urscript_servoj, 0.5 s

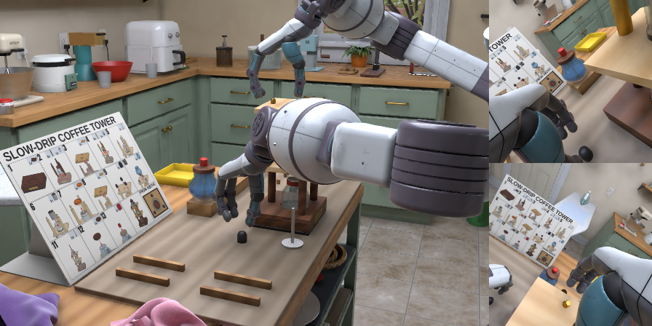R joints 148 13 -78 93 80 -97 73, 703 168 340, -7 -1 -100, 99 10 -7, 77, tips 21 10 153, 34 106 154, 9 107 154. L joints -16 108 51 118 76 -51 37, 712 344 79, 1 0 -100, -97 23 -1, 37, tips 21 -30 153, 34 -87 154, 9 -86 154. Torso joints 275. Base. Camera 158 1355 559, 45 -84 -30, -88 -47 0
servoj([2.5825, 0.2200, -1.3593, 1.6194, 1.3943, -1.6937, 1.2780]) # right
rq_move(91) # right
set_thumb([0.021, 0.010, 0.153]) # right
set_index([0.034, 0.106, 0.154]) # right
set_middle([0.009, 0.107, 0.154]) # right
servoj([-0.2778, 1.8862, 0.8944, 2.0628, 1.3348, -0.8912, 0.6539]) # left
rq_move(177) # left
set_thumb([0.021, -0.030, 0.153]) # left
set_index([0.034, -0.087, 0.154]) # left
set_middle([0.009, -0.086, 0.154]) # left
set_torso([0.275])
set_base([0.000, 0.000, 0.0000])

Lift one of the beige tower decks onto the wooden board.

servoj([2.5492, 0.2315, -1.3793, 1.6609, 1.3679, -1.6712, 1.3040]) # right
rq_move(90) # right
set_thumb([0.021, 0.009, 0.153]) # right
set_middle([0.009, 0.106, 0.154]) # right
servoj([-0.2788, 1.8872, 0.8937, 2.0642, 1.3322, -0.8906, 0.6572]) # left
